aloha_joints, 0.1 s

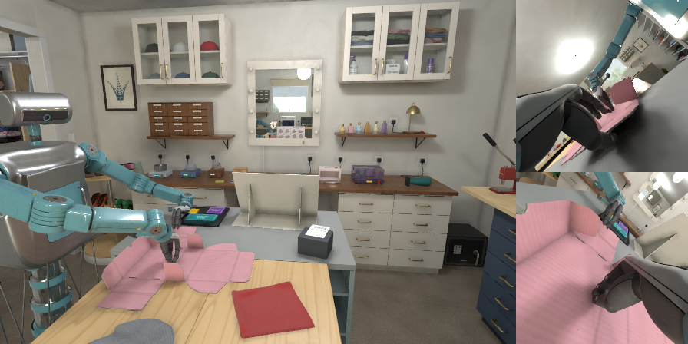R joints 83 14 -99 56 119 -47 -57, 555 -21 17, 0 1 -100, 12 99 1, 0, tips 14 39 124, 21 48 125, 4 49 124. L joints 37 45 -40 65 141 -72 -102, 480 220 35, 12 -69 -71, -12 70 -70, 40, tips 15 -19 124, 21 -74 125, 4 -74 125. Torso joints 347. Base. Camera 1005 -979 585, -12 97 -22, 99 12 -1
[0.645, 0.777, -0.697, 1.132, 2.457, -1.250, -1.782, 0.42, 0.015, -0.019, 0.124, 0.021, -0.074, 0.125, 0.004, -0.074, 0.125, 1.444, 0.252, -1.736, 0.981, 2.070, -0.821, -0.993, 0.00, 0.014, 0.039, 0.124, 0.021, 0.048, 0.125, 0.004, 0.049, 0.124, 0.347, 0.000, 0.000, 0.000]

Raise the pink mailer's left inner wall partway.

[0.652, 0.788, -0.692, 1.144, 2.458, -1.253, -1.764, 0.41, 0.015, -0.020, 0.124, 0.021, -0.074, 0.125, 0.004, -0.074, 0.125, 1.431, 0.239, -1.752, 0.955, 2.084, -0.809, -1.017, 0.00, 0.016, 0.058, 0.117, 0.020, 0.039, 0.121, 0.005, 0.044, 0.122, 0.346, 0.000, 0.000, 0.000]
